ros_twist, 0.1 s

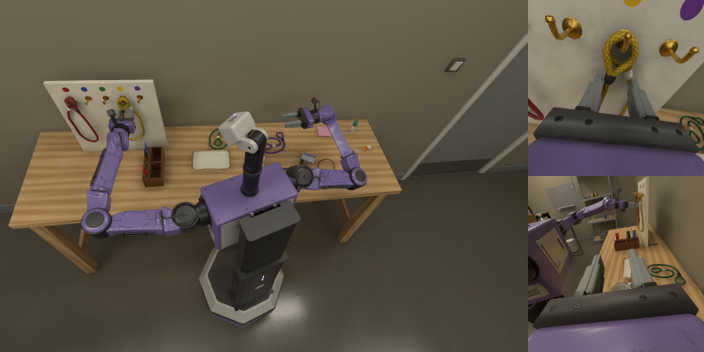R 354 -333 306, 20 98 -6, 98 -20 0, 42. L 652 329 295, 93 -29 -21, -29 -96 0, 42. Base. Camera -456 306 1283, 47 -33 -82, -44 -89 11

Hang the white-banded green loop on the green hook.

right_twist: {linear: {x: 0.000, y: 0.000, z: 0.000}, angular: {x: 0.00, y: 0.00, z: 0.00}}
right_gripper: {position: 0.042}
left_twist: {linear: {x: -0.091, y: -0.013, z: 0.001}, angular: {x: 0.29, y: 0.02, z: -0.04}}
left_gripper: {position: 0.047}
cmd_vel: {linear: {x: 0.000, y: 0.000}, angular: {z: 0.00}}
